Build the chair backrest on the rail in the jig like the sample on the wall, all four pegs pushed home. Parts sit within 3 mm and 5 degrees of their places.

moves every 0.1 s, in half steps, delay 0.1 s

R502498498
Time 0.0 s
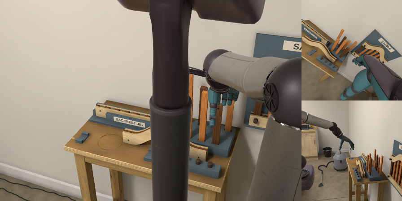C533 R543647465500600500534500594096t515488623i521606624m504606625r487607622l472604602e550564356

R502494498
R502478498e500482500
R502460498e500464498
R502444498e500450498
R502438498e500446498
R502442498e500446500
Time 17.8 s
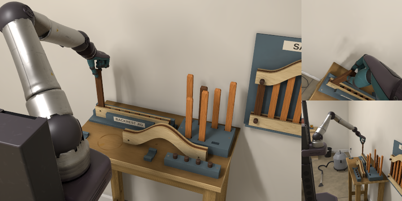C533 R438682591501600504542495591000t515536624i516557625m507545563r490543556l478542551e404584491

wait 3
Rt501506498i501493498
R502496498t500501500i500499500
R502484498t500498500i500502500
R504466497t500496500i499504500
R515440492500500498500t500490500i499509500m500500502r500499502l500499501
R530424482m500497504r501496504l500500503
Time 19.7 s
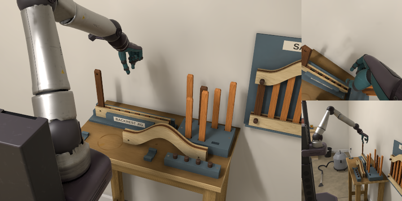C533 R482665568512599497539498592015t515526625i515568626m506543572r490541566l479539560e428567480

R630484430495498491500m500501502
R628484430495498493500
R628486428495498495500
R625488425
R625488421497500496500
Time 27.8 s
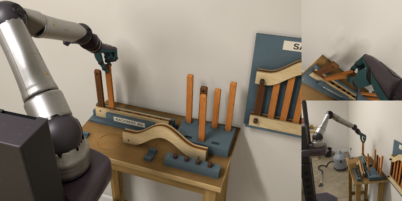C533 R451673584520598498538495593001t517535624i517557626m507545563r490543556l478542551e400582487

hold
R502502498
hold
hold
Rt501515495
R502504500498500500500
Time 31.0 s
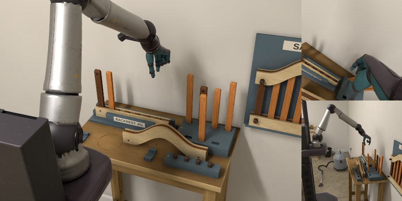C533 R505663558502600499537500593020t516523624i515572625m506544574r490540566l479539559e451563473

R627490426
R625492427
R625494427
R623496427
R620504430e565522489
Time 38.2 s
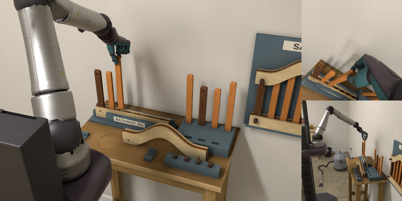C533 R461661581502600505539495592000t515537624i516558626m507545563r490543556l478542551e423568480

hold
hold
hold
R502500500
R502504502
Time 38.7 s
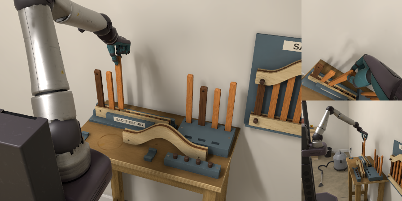C533 R461661581502600505539495592000t515537624i516558626m507545563r490543556l478542551e423568480

R502508502500498500500
R500512500
R500516498
R499520496
R501516496
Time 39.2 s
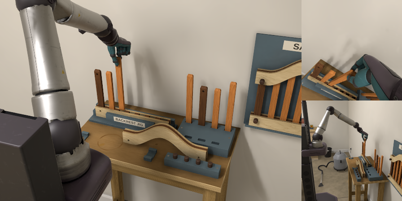C533 R461664581502600505538495592000t515537624i516558626m507545563r490543556l478542551e423569482

hold
hold
hold
hold
R502512498500498502500
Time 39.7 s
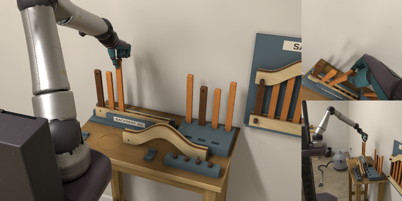C533 R462666581502600505538495592000t515537624i516558626m507545563r490543556l478542551e424569482

R502526498
R504538497
R504540497
R501530496
hold
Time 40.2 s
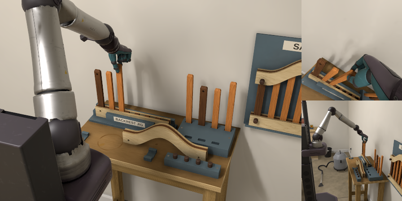C533 R462672581502600505537495593000t515537624i516558626m507545563r490543556l478542551e426571485

hold
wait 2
R502500498t502511497i502488496
R502496498t501504499i501496499
R501484496t500499500i500501500
R503468496t500497500i500503500e488494489
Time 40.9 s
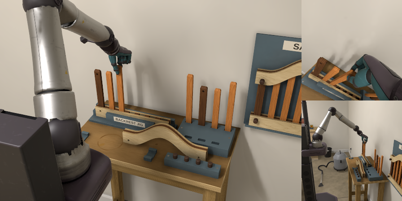C533 R462672581502600505537495593001t515536625i516559626m507545563r490543556l478542551e426571485

R515444494t500495500i499505500
R535426489t500486499i499513499m500498503r500498504l501498502
R572438480498500500500t500489500i499510500m500499503r500499503l501497503
R609460473m500499507r500498507l500498505
R631480468i500501500m500499507r500500504
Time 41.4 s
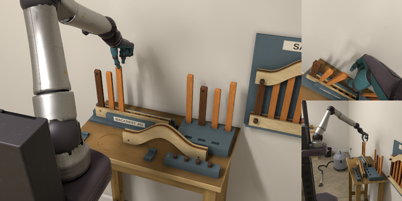C533 R468662579502600505538495593019t515523624i515571626m507544566r490542559l479539554e430567480

R641490467498500502500m500500507r500500504l500500503
R643492465498500502500r500500502
R643494465r500500502l501500502
R643494465498500500500m499500501r500500502
R643494465l500500502e579516506
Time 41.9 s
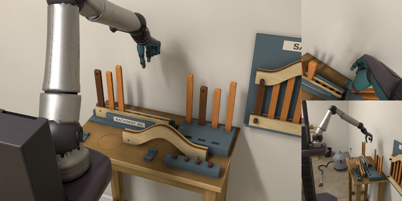C533 R499660573501600503538497593020t515522625i515571625m507544573r490541565l479539558e449567480

R643494465498500500500r500499501
R643496465498500500500l500500501
R639502465498500500500r500499501
R629514469498500500500
R594538475498500500500
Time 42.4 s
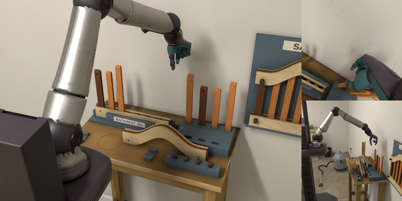C533 R525660567500600501538499593020t515522625i515571625m506543574r490540566l479539560e465572481

R556564484
R523572493
R507566495
R500544498
hold
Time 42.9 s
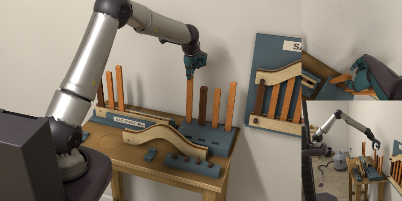C533 R535673564500600500538500593020t515522625i515571625m506543574r490540566l479539560e473577483

hold
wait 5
R498498498
hold
hold
R497500496t500506500i500495500
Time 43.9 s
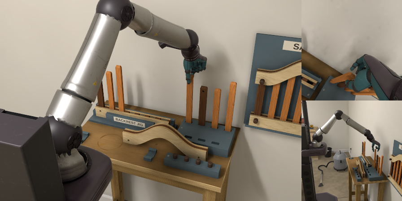C533 R534674565500600500538500593020t515522625i515571625m506543574r490540566l479539560e473578483

R497502494
R497502492t500506500i500495500
R497502492t500505500i500495500
Rt500505500i500495500
R499502494t500505500i500494500
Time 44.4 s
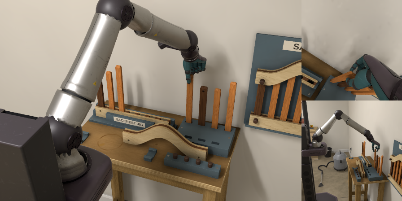C533 R534674564500600500538500593008t515531625i515564626m506543574r490540566l479539560e473577483

R499502496t500505500i501494500
Rt500505500i501494500
Rt500505500i501494500
R500498498t500504499i500496499
Rt501509497i501491497m500500498r500500498l500500498
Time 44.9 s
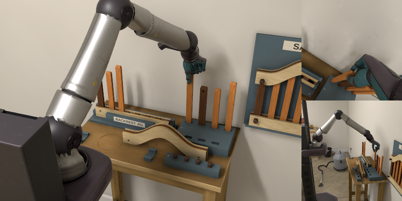C533 R534674564500600500538500593001t515535625i516558626m506543574r490540566l479539560e473577483

R500494498t501514494i502487494m501500497r500500497l501500497
R500480502t501515494i502486494
R501462504t501516494i502485494m500500497r500500497l501501497
R503436508m500500497r500500497
R501418506m500500497r500500497l500500498
R494416501t502515495m500500497r500500497l500500498
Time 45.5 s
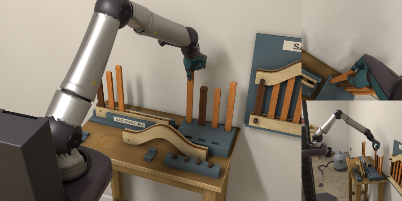C533 R534668565500600500538500593000t515536624i516558625m506544569r490540561l479540555e471575482

R485428494
R468450490m500500497r500501497l500501498
R452470490498500502500
R431484495498502502500m500500497l500501498
R411488502r499501498
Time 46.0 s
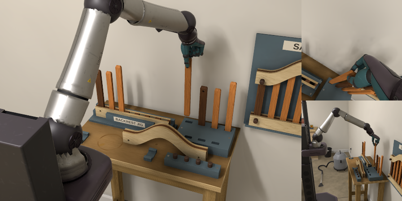C533 R528657564500600500538500593000t515536624i516558625m507544565r491541558l479541552e464570478

R392490508498502500500e429476495
R379490514m500501499r499501499l500501499e421476496
R369490519
R363490520498500500500m500501499r500502499
R364492522
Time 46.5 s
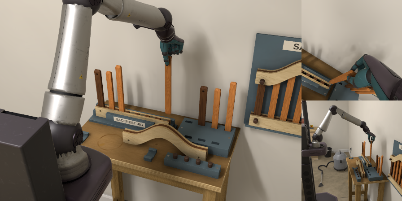C533 R507655567500600499539501592000t515536624i516558625m507545563r490542556l478542551e449565477

R366492524498502500500
R377500529
R389508533
R411516530
R429520526
